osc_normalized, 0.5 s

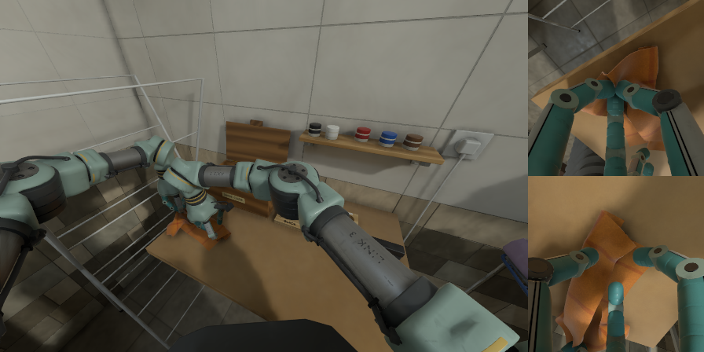R 528 147 57, 12 -12 -99, -73 66 -17, 40, tips 0 -28 146, 24 14 146, -24 14 146. L 623 285 64, 0 0 -100, 88 -47 0, 1, tips 0 8 147, 8 -5 146, -7 -5 147. Base. Head -3 33. Camera 116 -2 534, 83 -5 -55, -6 -100 0

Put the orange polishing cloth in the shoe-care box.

[0.020, 0.039, -0.160, 0.000, 0.000, 0.000, 0.43, 0.000, 0.000, 0.000, 0.000, 0.000, 0.000, 0.000, 0.000, 0.000, 0.032, 0.029, 0.009, 0.000, 0.000, 0.000, 0.52, 0.000, 0.000, 0.000, 0.000, 0.000, 0.000, 0.000, 0.000, 0.000, 0.000, 0.000, 0.000, 0.000, 0.000]
